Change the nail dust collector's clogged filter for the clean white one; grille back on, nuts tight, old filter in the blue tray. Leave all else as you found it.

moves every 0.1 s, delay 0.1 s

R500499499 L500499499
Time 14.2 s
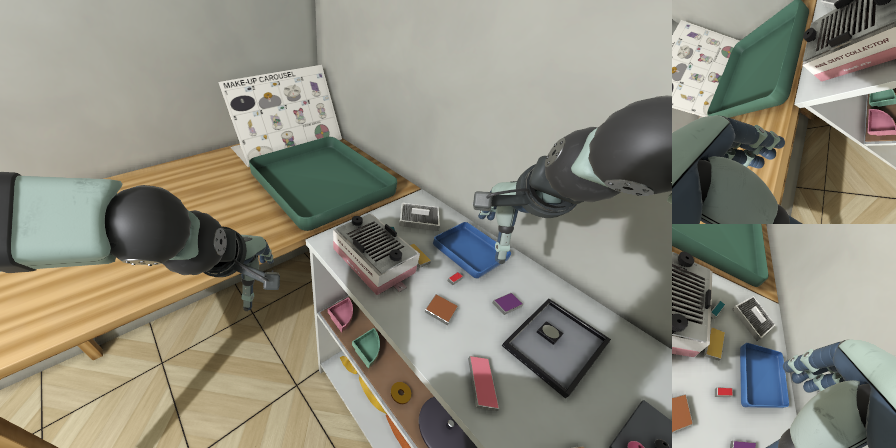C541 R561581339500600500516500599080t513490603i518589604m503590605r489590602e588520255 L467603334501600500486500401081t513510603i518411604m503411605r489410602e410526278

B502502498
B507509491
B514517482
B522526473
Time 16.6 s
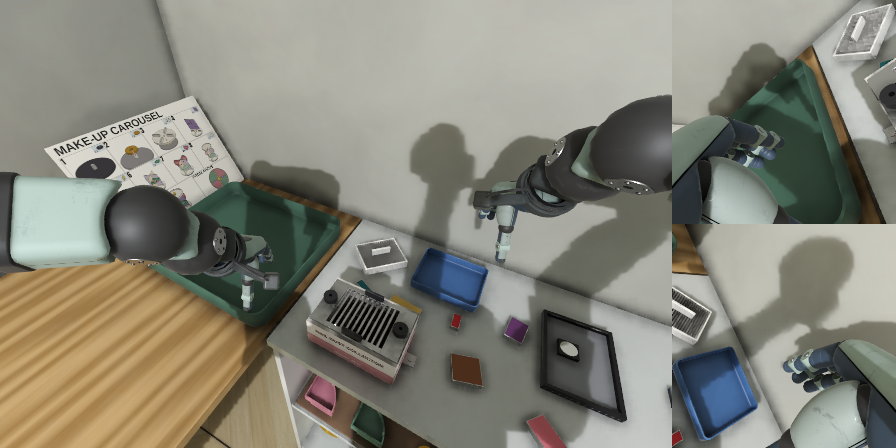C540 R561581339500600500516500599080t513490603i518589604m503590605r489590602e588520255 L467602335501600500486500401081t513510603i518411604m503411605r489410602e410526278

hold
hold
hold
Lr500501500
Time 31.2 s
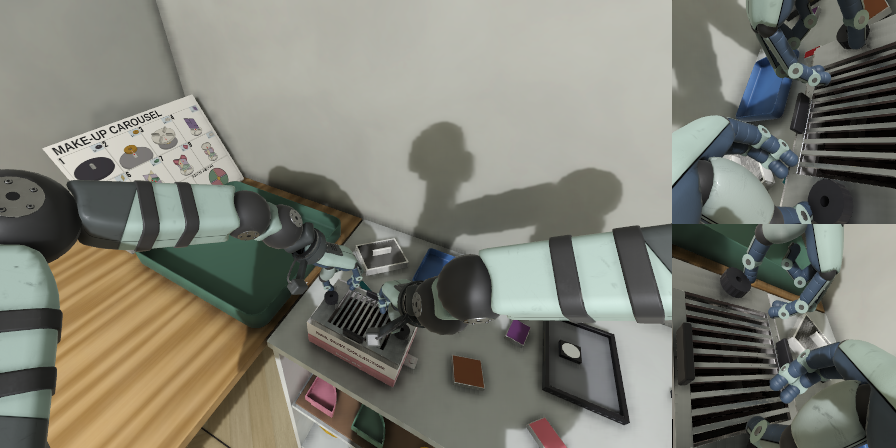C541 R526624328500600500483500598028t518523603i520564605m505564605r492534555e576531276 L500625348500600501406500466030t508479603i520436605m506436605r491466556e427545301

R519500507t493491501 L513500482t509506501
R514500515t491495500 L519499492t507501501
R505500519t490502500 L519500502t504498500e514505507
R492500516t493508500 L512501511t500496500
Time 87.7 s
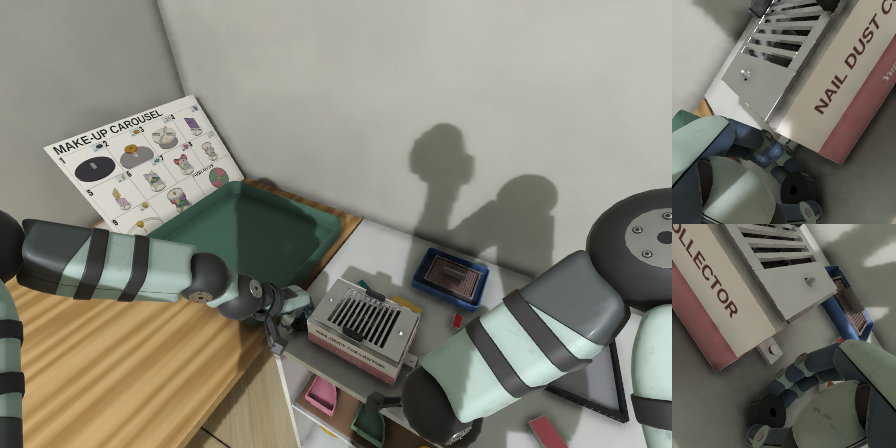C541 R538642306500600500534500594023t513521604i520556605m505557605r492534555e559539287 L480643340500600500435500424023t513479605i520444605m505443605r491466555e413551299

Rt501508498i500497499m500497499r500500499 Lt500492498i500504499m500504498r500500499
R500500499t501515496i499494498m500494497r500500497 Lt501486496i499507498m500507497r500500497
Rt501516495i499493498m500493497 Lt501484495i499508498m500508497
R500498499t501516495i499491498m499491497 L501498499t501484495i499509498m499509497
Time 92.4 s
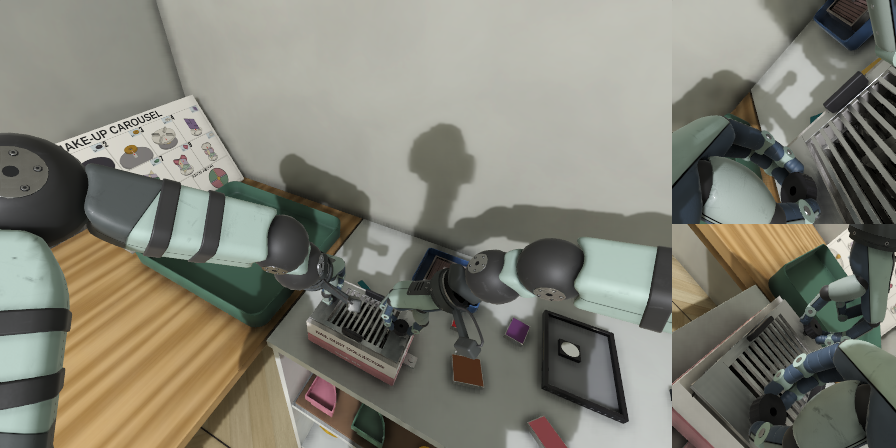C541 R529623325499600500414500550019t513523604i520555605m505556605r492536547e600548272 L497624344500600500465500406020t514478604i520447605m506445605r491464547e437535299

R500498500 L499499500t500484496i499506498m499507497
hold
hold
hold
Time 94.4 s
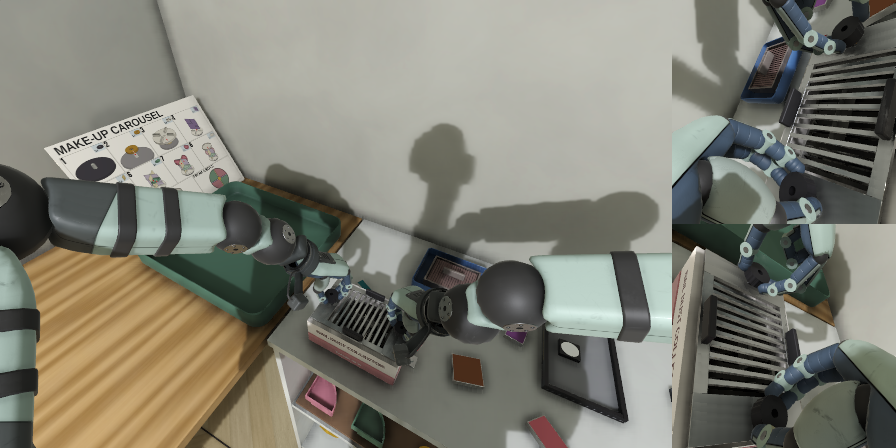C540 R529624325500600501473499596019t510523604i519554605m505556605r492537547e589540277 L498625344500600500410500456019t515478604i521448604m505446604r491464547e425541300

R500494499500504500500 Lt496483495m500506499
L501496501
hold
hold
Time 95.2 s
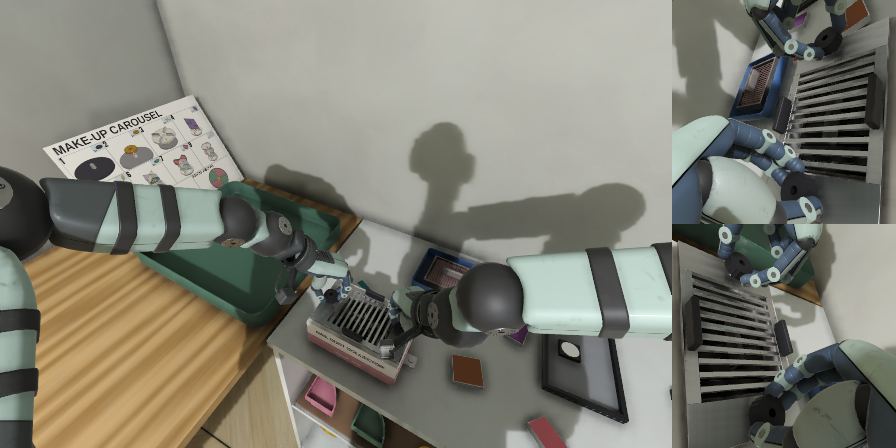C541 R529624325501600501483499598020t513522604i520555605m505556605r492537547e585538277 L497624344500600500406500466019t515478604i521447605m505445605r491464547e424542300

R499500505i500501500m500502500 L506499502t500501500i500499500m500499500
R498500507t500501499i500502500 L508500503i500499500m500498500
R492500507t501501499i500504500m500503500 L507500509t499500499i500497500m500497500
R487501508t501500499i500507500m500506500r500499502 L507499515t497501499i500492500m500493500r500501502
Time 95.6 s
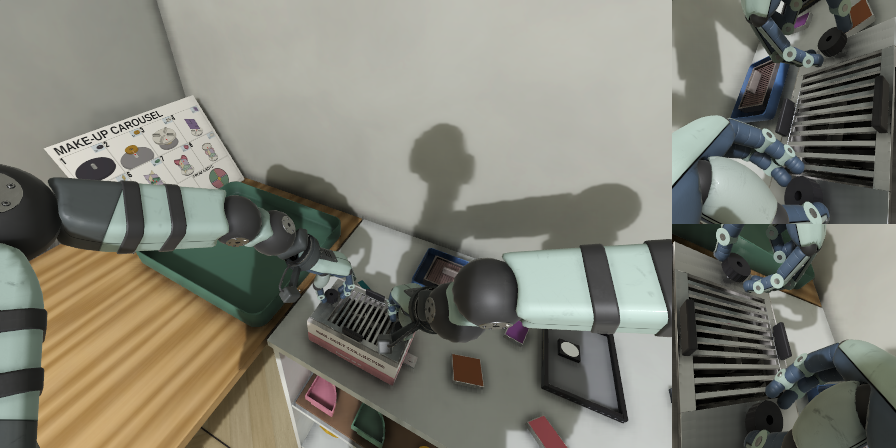C540 R529624327501600501483500599029t512515605i520556605m505558605r492537547e584538279 L499624345500600500406500466027t517485605i521446605m505444605r491464547e426542301

R487501513i500506500r500498505 L511499516t495498499i500492500r500502505
R494501518t501505500r500498505 L517500510t493493499i499494500m500495500r500502506
R505501516r500498506 L520500499t495489499r500501505
R514500510r500499504 L518499488t499489499r500500504e507502503
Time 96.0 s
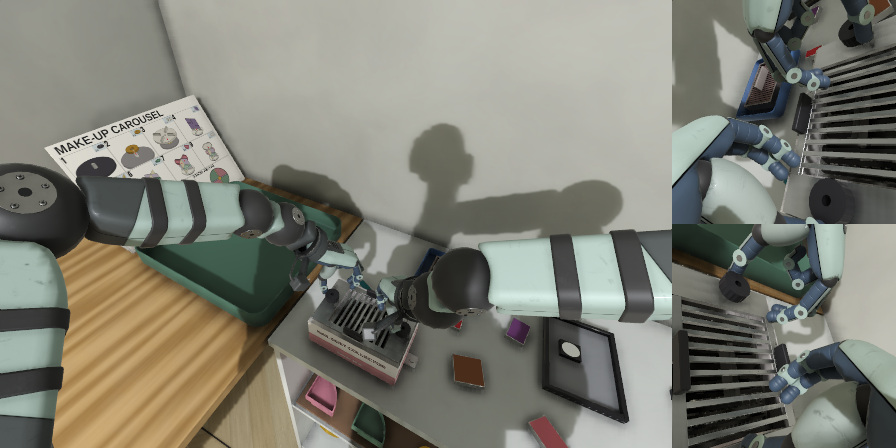C541 R525624332501600501483500599036t514514604i520563605m505563605r492535551e580539281 L503624350500600500406500466042t511493604i521438605m505437605r491466551e432544303

R519498502r500500503 L510498481t501494500
R519499494t498499500 L500499478t504498501i500499500
R513500487t498497500r500500501 L491500483t504501501
R505500482t498494500 L484500490t504504501
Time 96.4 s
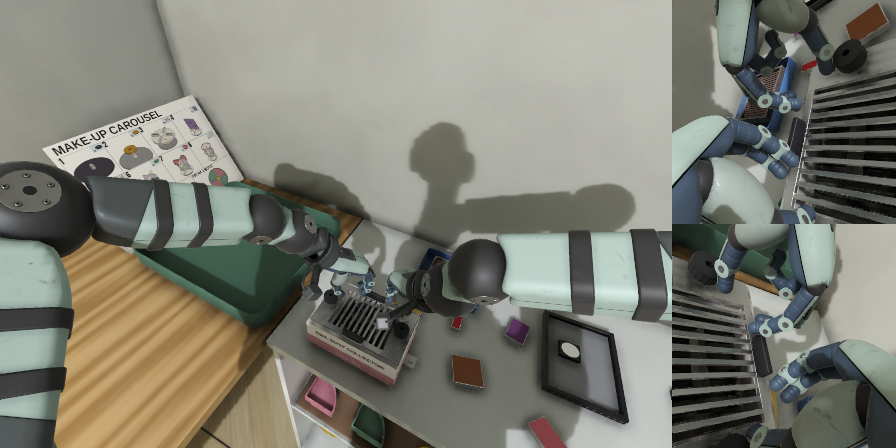C541 R529624335500600501483499599031t514520604i520563605m505564605r492534555e584540279 L507624345500600500406500466031t509480603i520437605m505436605r491466555e431543302

R495501481t499492501e501500499 L481500500t502506501
R486501483t501491501 L481500508t500509501
R480501492t503492501 L488500517t497511501
R479500502t506495501 L496501521t493510501
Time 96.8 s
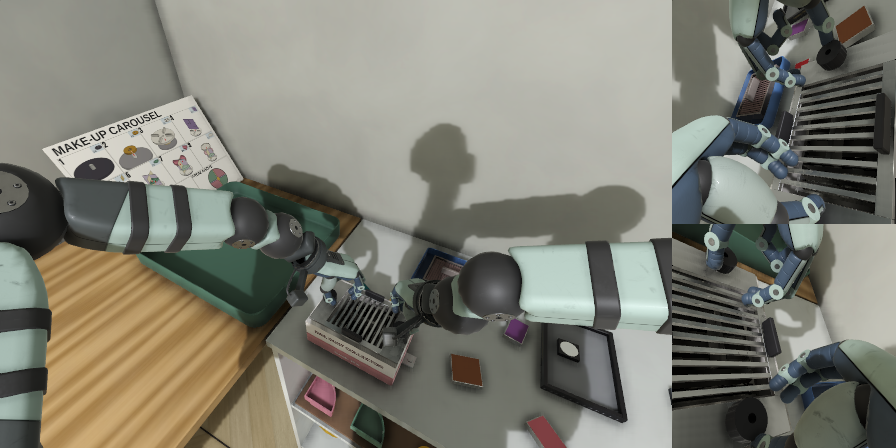C540 R530624329501600501483499599036t507515604i520563605m505564605r492534555e584539278 L501624343500600500406500466031t519480604i520436605m505436605r491466555e426542301

R485500512t506500500 L506501520t489505500
R494501517t504503500 L515500513t488497500
R505501516t502504500 L520499500t491492500
R513499510t500504500 L518498489t496491500
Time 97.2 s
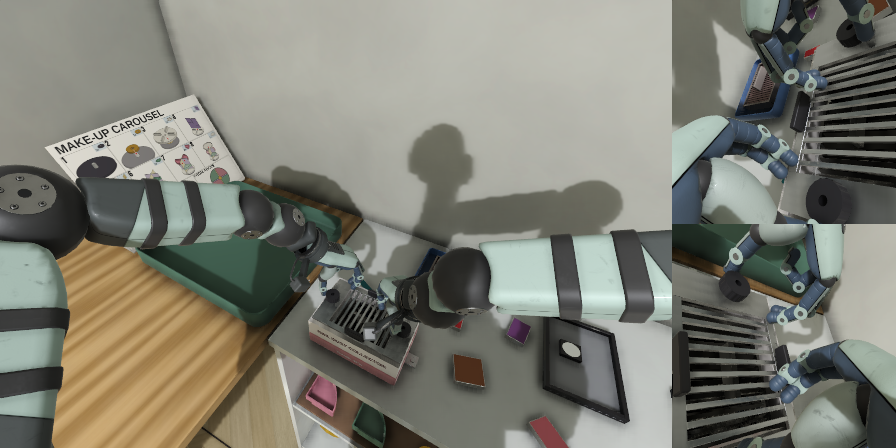C541 R525624332501600500483500599040t515510605i520563605m505564605r492534555e580539281 L503625350500600500406500466046t511495604i520436605m505436605r491466555e431544303

R518498502t498504500 L510498481t500492500
R520499494t495502500 L502499478t506493500
R516500487t494498500i500502500 L493500481t511498501
R508500480t493494501 L485500487t512505502
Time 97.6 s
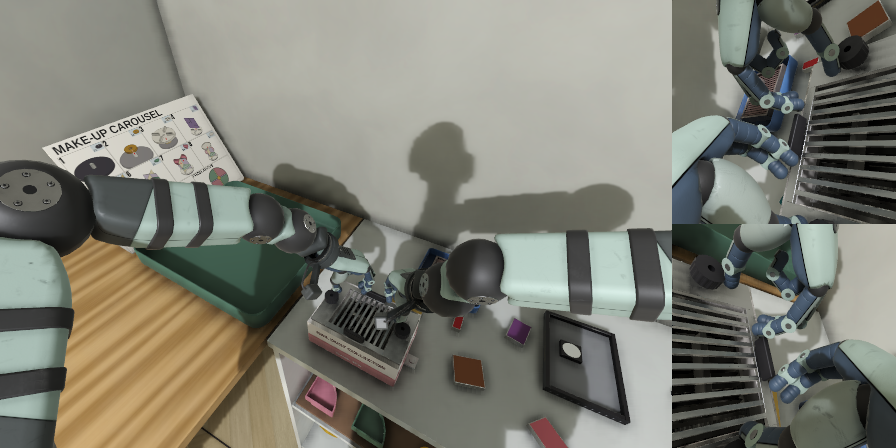C541 R530624334500600501483499599030t518520604i520563605m505563605r492534555e584540279 L507624345501600501406501466030t502479603i520436605m505436605r491466555e432542302

R497501479t495491501 L480501498t510509502
R487501483t498489501 L481501508t506512502
R480500493t502491501e487501508 L487501517t501513501
R479500502 L495502520t495512501
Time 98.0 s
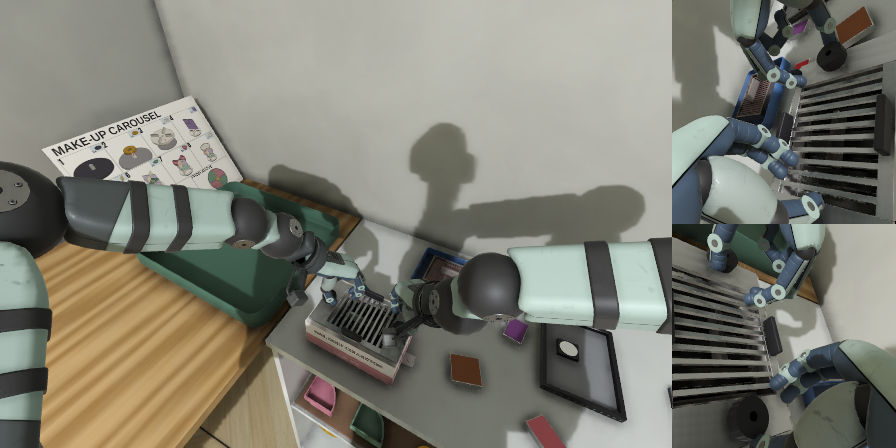C540 R530624329501600501483499599036t508515604i520564605m505563605r492534555e584538278 L501624344500600500406500466030t520479604i520436605m505436605r491466555e426542301

R485501511t505500500 L506501519t490508501
R494501517t504503500 L515500513t488500500
R506500516t503505500 L519499501t490493500
R514499511t501505500 L519499490t494487500
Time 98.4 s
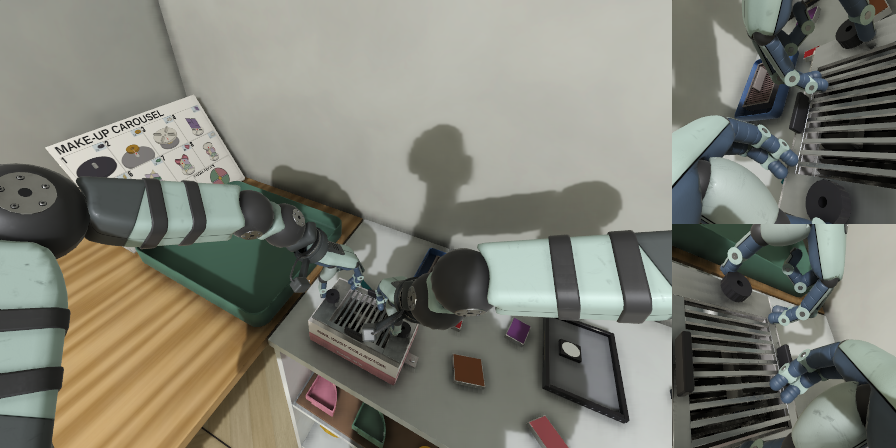C541 R525624332501600500483500599041t513509605i520564605m505563605r492534555e580539281 L503625350500600500406500466051t515500604i520436605m505436605r491466555e432544303

R519499503t498504499 L512498481t500485500e500500500
R521499494t495503499 L504498478t507485501
R518500486t494500500 L495499480t514489501
R509501480t494496501 L487500484t519497502
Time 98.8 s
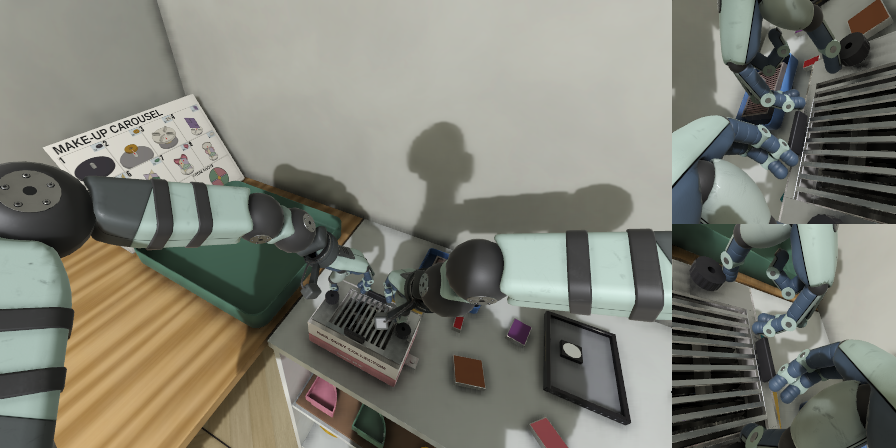C541 R530624334500600501483500599031t517520604i520563605m505563605r492534555e584540279 L506624345501600501406501466034t497483602i520436605m505436605r491466555e432543302

R497500478t496493501 L482501494t518505502
R487500482t499491501 L481501506t511511502
R480500493t501493500 L487501516t505513502
R479501503t503496500 L495502521t498514502
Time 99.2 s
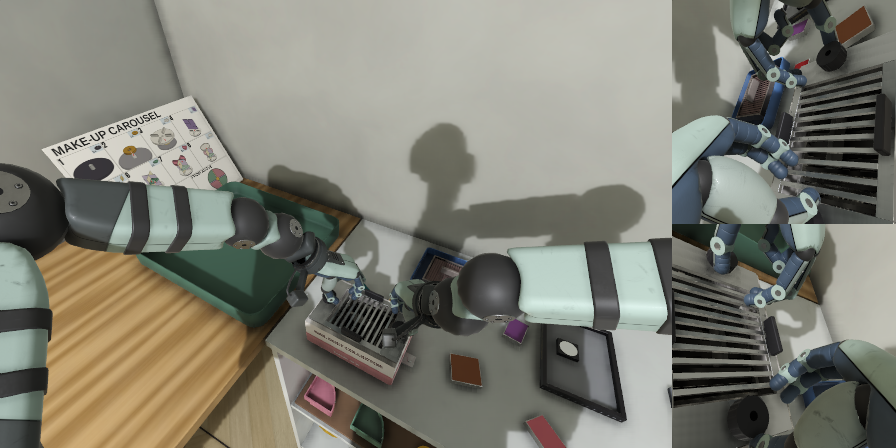C540 R530624329501600501483499599036t508515604i520564605m505563605r492534555e584539278 L501624344500600500406501467025t521474602i520436605m505436605r491466555e426543301

R485501512t505500500 L505502519t493512502
R493500517t504504501 L512502514t485510502
R504500518t503506500 L514503506t482505502
R512501514t500507500e511508500 L513503497t479498502
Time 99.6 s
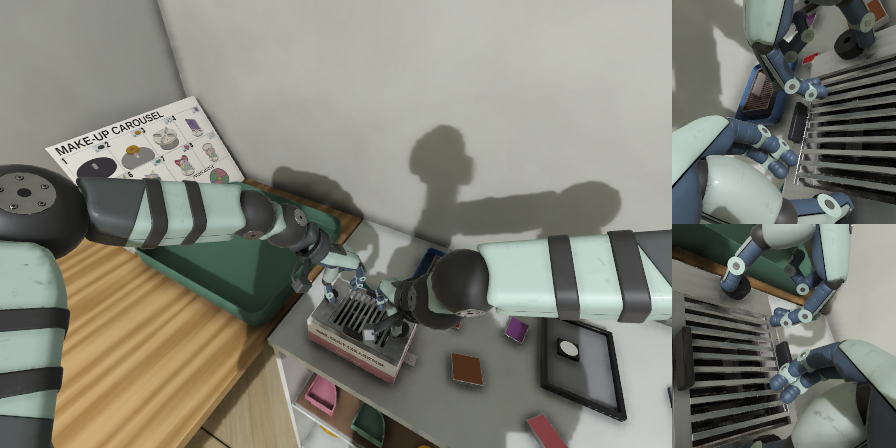C540 R525624333501600501483499599042t514508604i520564605m505563605r492534555e579539282 L504624349500600499406500466044t533493603i520436605m505436605r491466555e431544304

R519501506t497507500 L507504490t478492501
R522501497t493506500 L499502486t480489500
R518501488t491502500 L490501487t482489499
R508501480t491497500 L484500492t484491499
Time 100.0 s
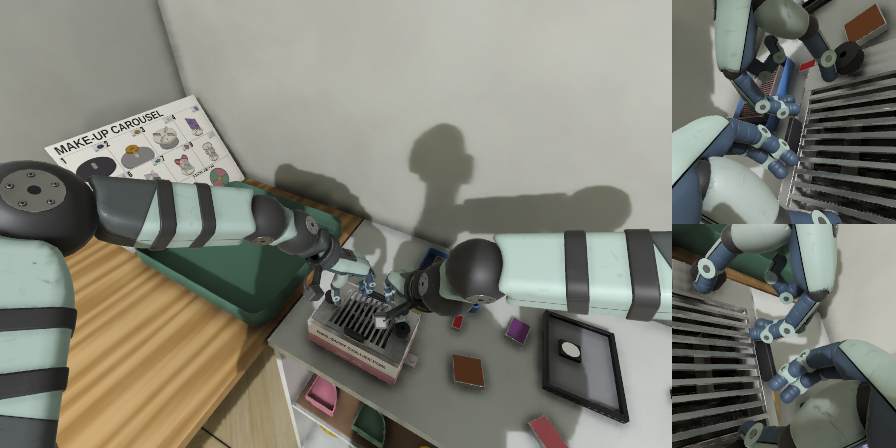C541 R530624335500600501483499599030t518521604i520563605m505563605r492534555e584541280 L507625344500600499406500466043t518492605i520436605m505436605r491466555e432543303

R497501479t494493500 L482500501t487494499
R489500481t498490501 L481500509t488499499
R489498484t502489501 L482498509t488502499
R493496487t505492501 L483497507t486505499
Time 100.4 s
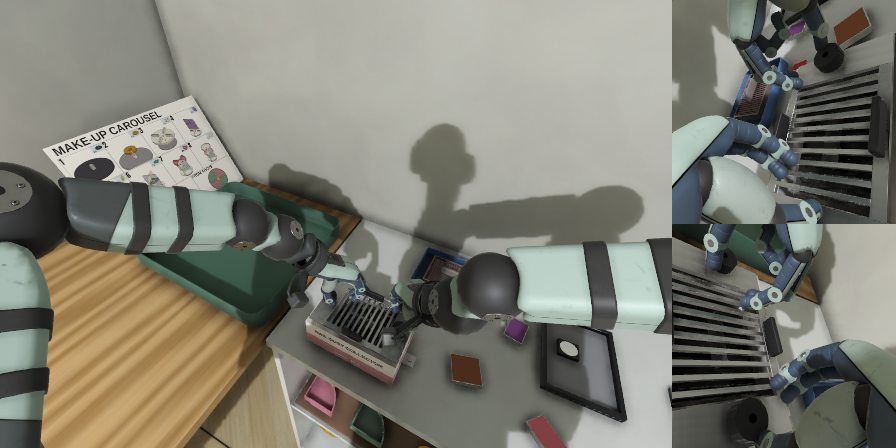C540 R530624329501600501483499599032t505519603i520564605m505563605r492534555e584539279 L501625343500600499406500466030t515479604i520436605m505436605r491466555e426542301

R498498492t505497501 L489497505500500500500t485503498
Rt504501500 Lt496501499
Rt502503500 Lt507501501
Lt510501501
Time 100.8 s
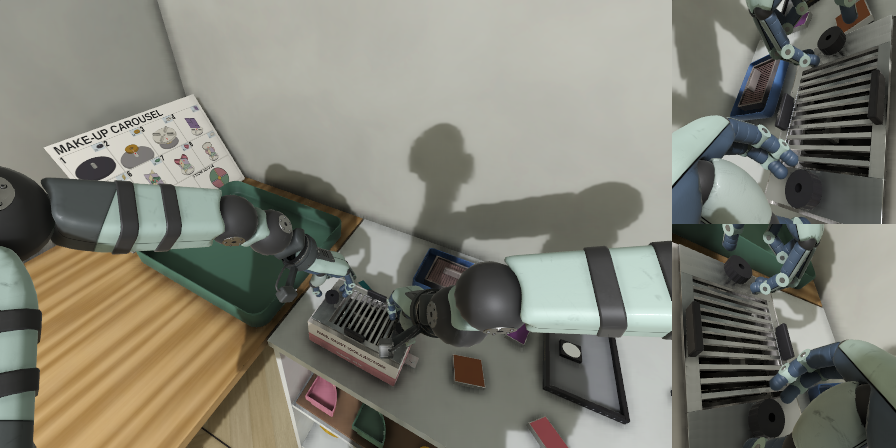C541 R529623325501600501483500599039t511512605i520564605m505563605r492534555e585537277 L498624344500600499406500466035t502484603i520436605m505436605r491466555e425542300

L500499498t509500501
hold
R500500502 L500501506
R500502507 L502503518501500500500
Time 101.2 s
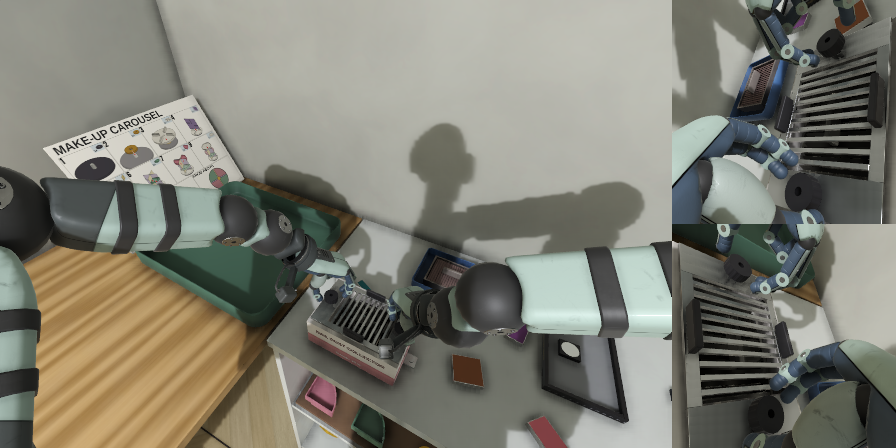C541 R529623325501600501483499599036t512515604i520564605m505563605r492534555e584537277 L497624344500600499406500466036t511485604i520436605m505436605r491466555e424542300

R496502509 L509503523
R489501508 L520501518
R486500509t501502500 L526500504e520507509
R489499514t502506500 L526499489
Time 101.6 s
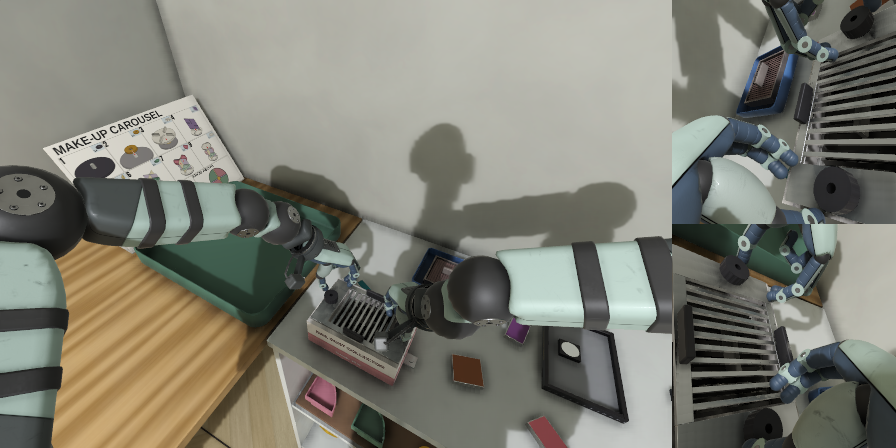C541 R527624328501600500483500599041t511510605i520564605m505563605r492534555e582538279 L501625352500600500406500466036t512485604i520436605m505436605r491466555e430544303

R497499517t502508499 L518500478
R508499516t500510499 L506499471
R516499510t498508499 L495500472
R520499499t496505500 L486500480i503496501
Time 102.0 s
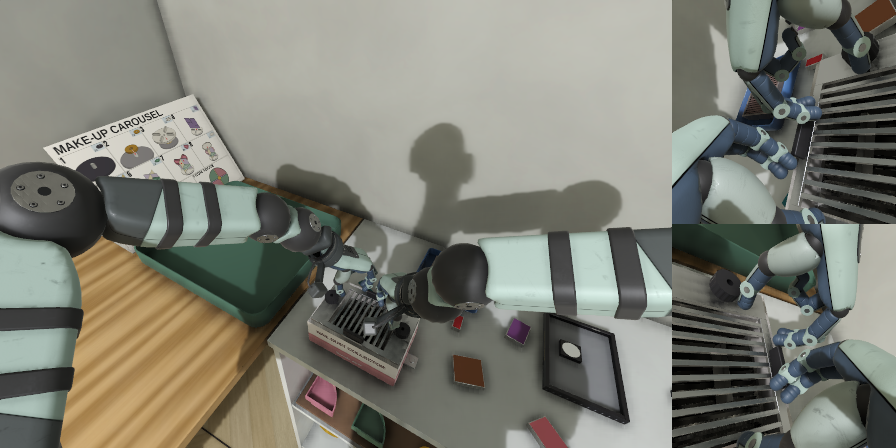C541 R526624334501600500483500599036t516515604i520564605m505563605r492534555e580539280 L508625346500600501406500465032t512483604i517440604m505436605r491466555e434543302

R519498491 L480499497
R511500485t497498500e514503494 L481500508500500500500
R501501483t498493501e507501497 L486500515t499501500
R491501482t499491501 L494500519
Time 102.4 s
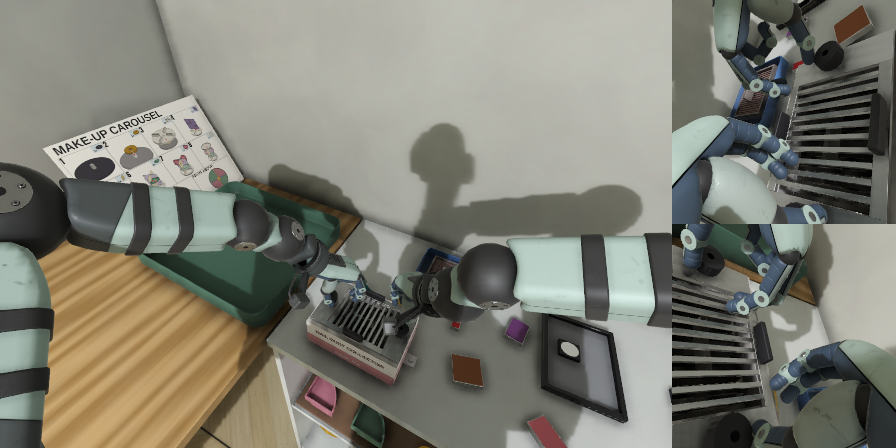C541 R532624333501600501483499599026t512525603i520564605m505563605r492534555e585540278 L501625343500600500406500466035t517484605i520436605m505437605r491466555e426542301

R484500488t501488502 L503499519t492499500
R479501497t506490502 L512500514t490493499
R481501507500500501500t509496501 L518499505t493488499
R488500514t510502501 L519499495t498487499
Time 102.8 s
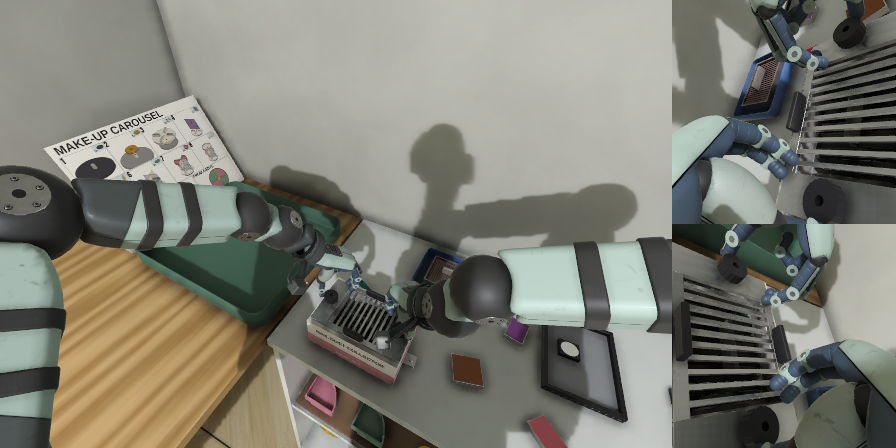C540 R528624328501600500483500598041t506509604i520564605m505563605r492534555e582539280 L501625349500600500406500465045t510494605i520436605m505437605r491466555e430544303

R498499516t507507500 L514499486t503489499
R508498514t502508500 L506499480t505495500
R515498508t499508499 L496500481t507500501
R520499500t495506499 L488500486t506504501
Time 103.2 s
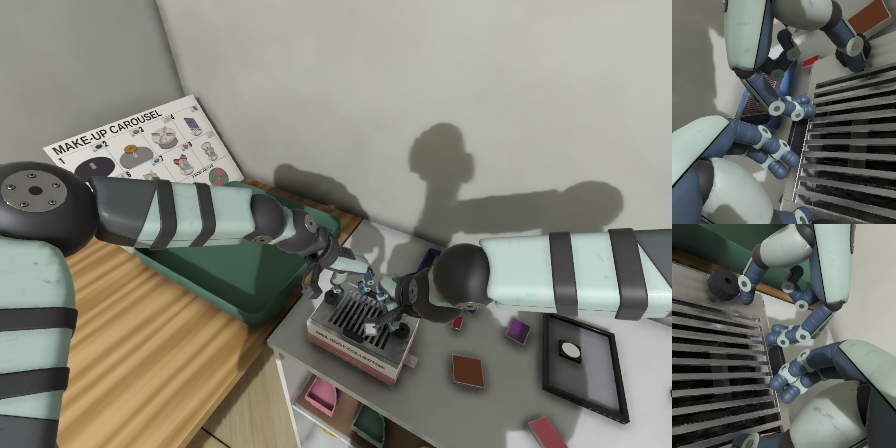C541 R526624334500600500483500599040t520511605i520564605m505563605r492534555e580540281 L507625345500600500406500466029t507478603i520437605m505437605r491466555e432543302

R519500492t492503500 L483501495t504506501
R512500484t490497501 L482501504t502509502
R502501481t491492501 L486501513t498511502e493508502
R491501481t494488502 L493501518t495511501
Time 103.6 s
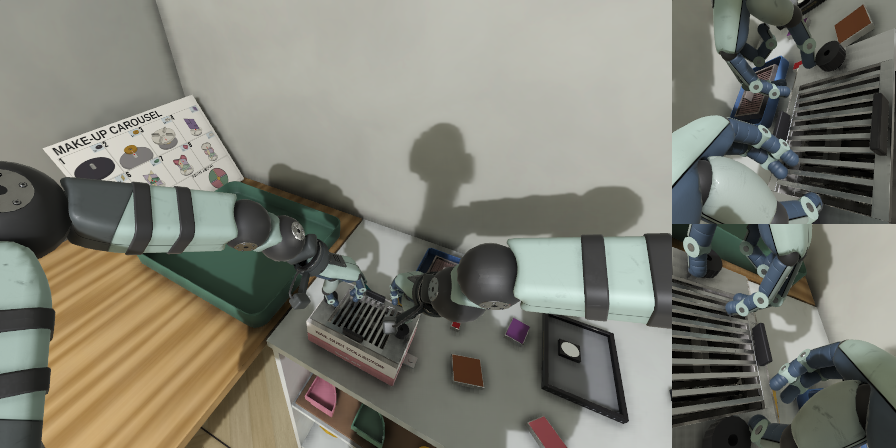C541 R532624333500600501483499599025t515526603i520564605m505563605r492534555e585540278 L501625343500600500406500466029t518478603i520436605m505437605r491466555e427542301

R483501488t499487501 L501500520t490508501
R479501497t504489501 L510500517t490501500
R481500507t507495501 L517499508t488493500
R488499514t509501501 L519499496t492487499
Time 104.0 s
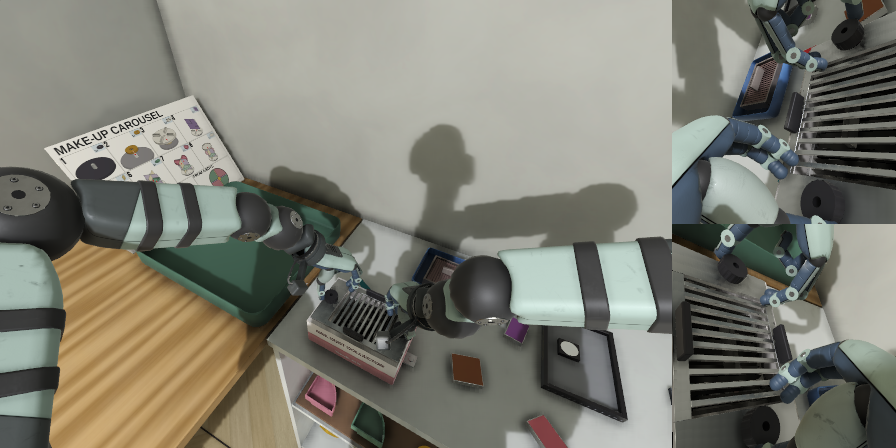C540 R528624329501600500483500599041t504510604i520564605m505563605r492534555e582538280 L501625349500600500406500465049t515498605i520436605m505437605r491466555e429545303

R499499516t508507501 L515499486t498485499
R509499514t504511500e508508502 L508499480t505485500
R516499508t500511500 L499499479t511489501
R520499500t495509500 L490500482t515497502
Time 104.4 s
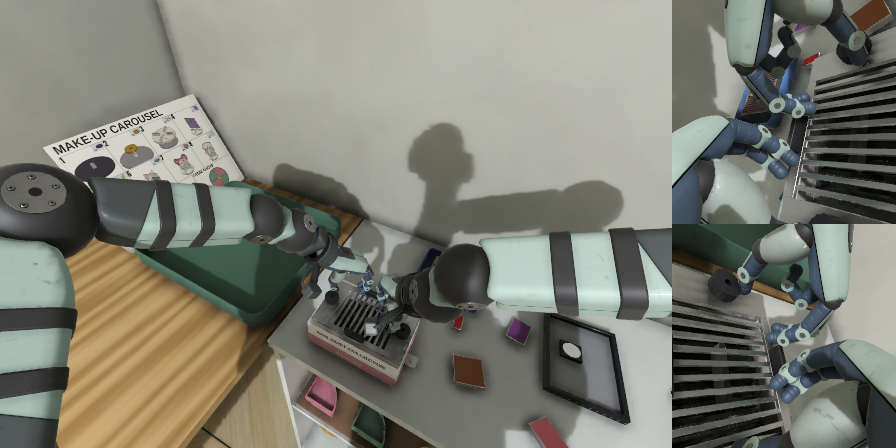C541 R526624334500600500483500599042t519509605i520564605m505563605r492534555e580539280 L507625346500600501406501466033t499482602i520436605m505437605r491466555e432543302

R519499491t492505500 L484500491t515504502
R512500484t490499500 L481502503t510510502
R502501481t492493500 L482500507t505514503
R491500482t495489501 L482498503499499501500t500519504
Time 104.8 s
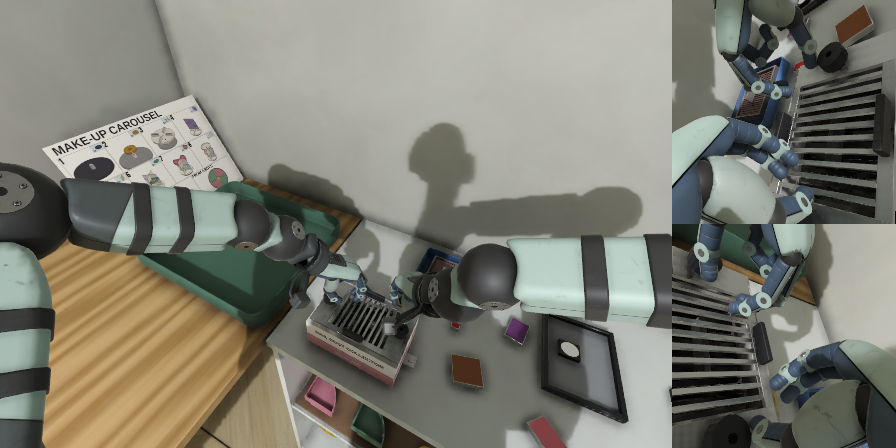C541 R532624332500600501483499599025t514526603i520564605m505563605r492534555e585540278 L502625343501600501406501466020t518469601i520436605m505437605r491466555e426543301

R483499488t498490501 L484498499t494523504
R478499497t502491501 L488500500t493523503
R480500506t506495501 Lt492509500
R487499514t509501501 Lt495498500
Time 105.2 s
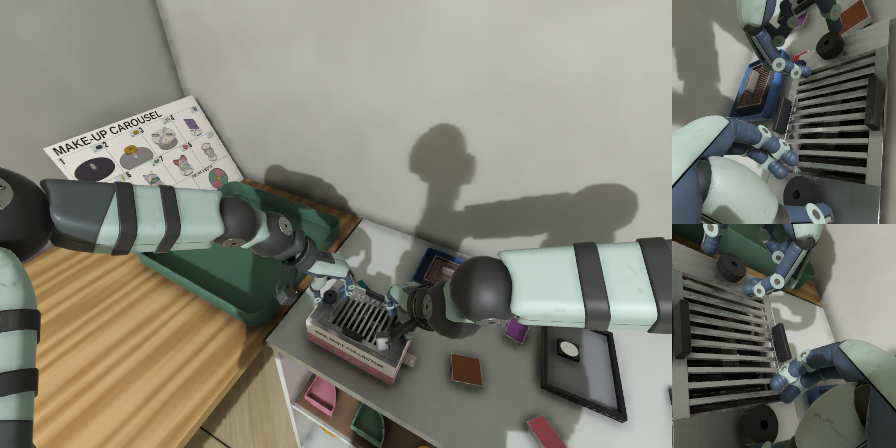C540 R528624328501600500483500599041t504510604i520564605m505563605r492534555e582538279 L497624344500600500406500466040t518489605i520436605m505437605r491466555e424542300

R497499517t508507500 Lt496494499
R508499516t504511500 Lt499494500
R516500510t500511499
R521499501t495509499 Lt500498500
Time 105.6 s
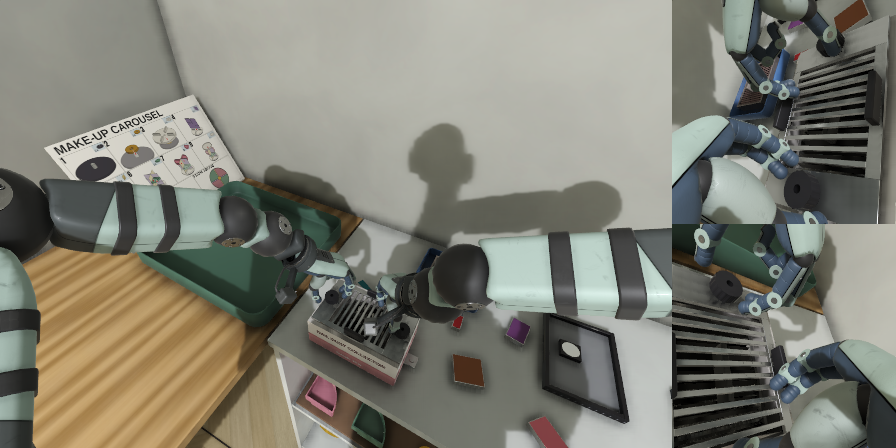C541 R526624334500600500483500599042t519509605i520564605m505563605r492534555e580539281 L497624344500600500406500466038t513487604i520436605m505437605r491466555e424542300

R520500492t492507500
R516500486t487503500e515502493
R509500483t483497501
R501500482t480490502
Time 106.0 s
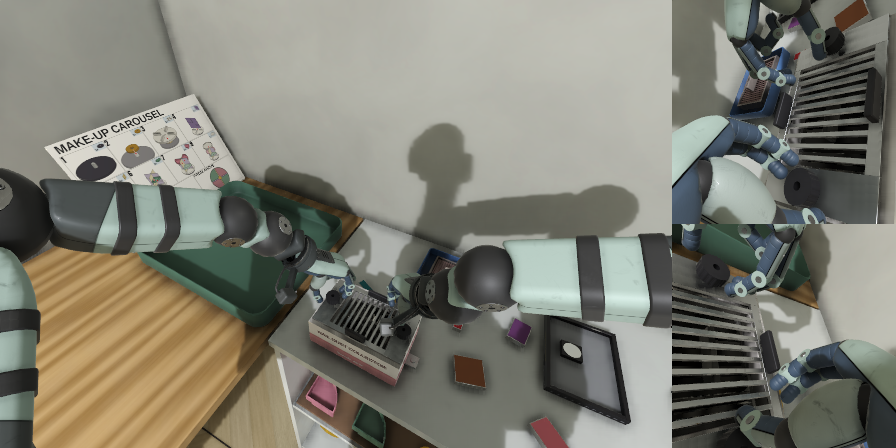C541 R531624332499600501483499599025t528526602i520564605m505563605r492534555e586540278 L498624343500600499406500466036t513485605i520436605m505437605r491466555e425542299

R498498481t478483503
R501495480t477478503
R505494482t477470503
R507493485500499499500t476464503
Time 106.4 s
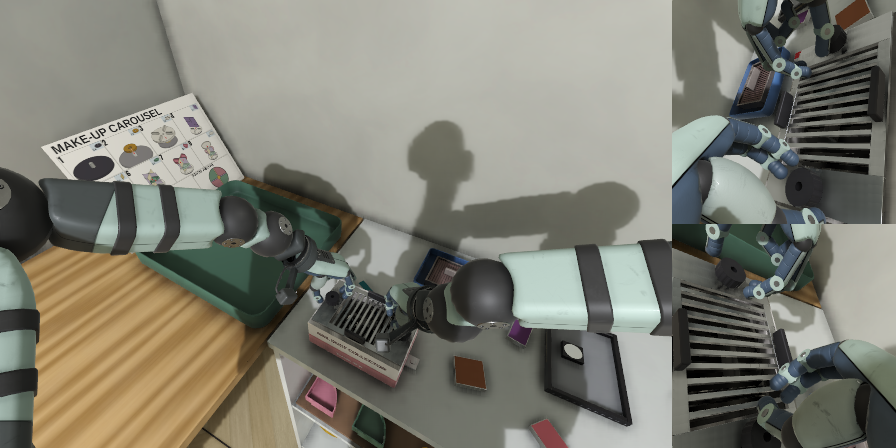C541 R529624326499600501484499599012t520539599i520564605m505563605r492534555e584538276 L498625343500600499406500466036t513485605i520436605m505437605r491466555e425542298

Rt475464500
Rt491484498
Rt510504501
Rt515512502
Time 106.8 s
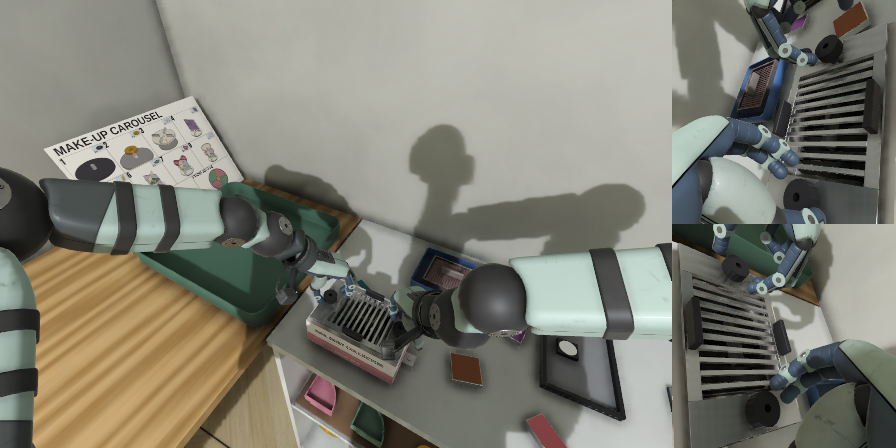C540 R529623325500600502483498599049t497502602i520564605m505563605r492534555e584537278 L497624344500600500406500466036t513485605i520436605m505437605r491466555e423542301

Rt512512502
R497499498 L498498498
R497499499 L498499500
R498500500
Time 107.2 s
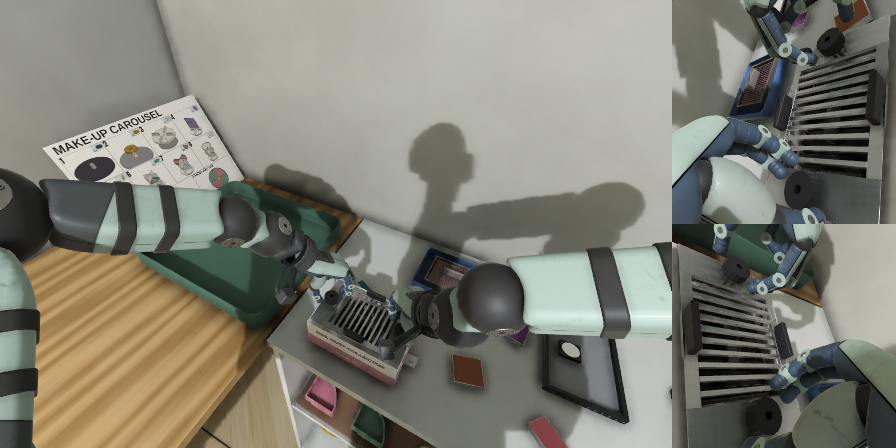C541 R529623325500600501483499598038t511513604i520564605m505563605r492534555e584537277 L497624343500600500406500466036t513485605i520436605m505437605r491466555e424542299

hold
hold
hold
R503501497499479500500t500501500i500499500m501498500e518499488 L501500497500490500500t500498500i500502500m500502500
